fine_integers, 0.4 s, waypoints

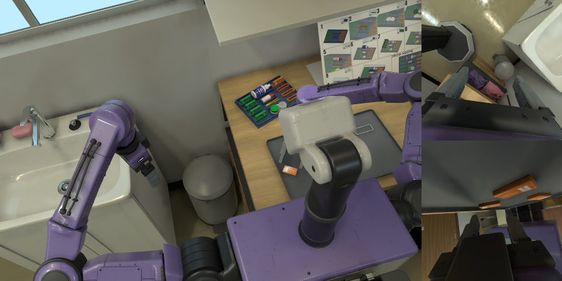R 370 -89 842, -67 50 -55, -61 -80 0, 55. L 340 340 1082, 1 0 -100, 86 50 0, 93. Base. Camera -155 168 1827, 58 -2 -82, -23 -96 -14
37050,-8920,84234,-23948,8113,12931,5549,34001,33962,108156,15628,27202,44,9279,0,0,0

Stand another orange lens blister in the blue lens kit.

36902,-8679,82234,-23930,8188,12927,5549,34096,33986,108181,15748,27140,18,9279,4,2,-3
